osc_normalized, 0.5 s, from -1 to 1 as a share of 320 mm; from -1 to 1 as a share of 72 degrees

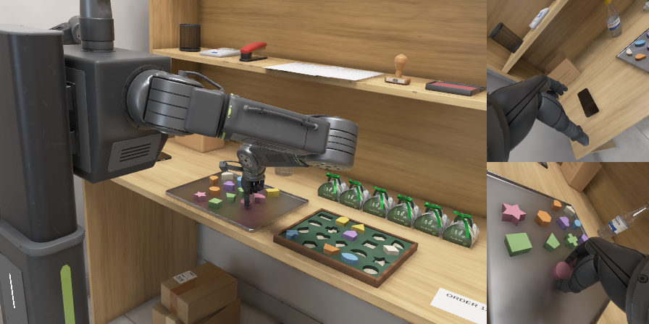R 454 -72 27, -1 -1 -100, 78 63 -1, 22, tips 13 15 105, 13 63 106, 5 37 62, -9 34 56, -18 33 50. L 361 414 281, 0 0 -100, -100 0 0, 81, tips 13 10 103, 18 -89 104, 3 -90 105, -11 -90 102, -24 -88 86. Base. Camera -454 -818 552, 72 61 -33, 66 -75 5

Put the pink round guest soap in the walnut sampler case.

[-0.001, 0.001, 0.004, 0.000, 0.000, 0.000, 0.92, 0.003, 0.023, -0.005, 0.003, -0.031, -0.008, 0.000, 0.000, -0.008, 0.000, 0.000, -0.009, -0.001, 0.000, -0.007, 0.000, 0.000, 0.000, 0.000, 0.000, 0.000, -1.00, 0.000, 0.000, 0.000, 0.000, 0.000, 0.000, 0.000, 0.000, 0.000, 0.000, 0.000, 0.000, 0.000, 0.000, 0.000, 0.000, 0.000, 0.000]
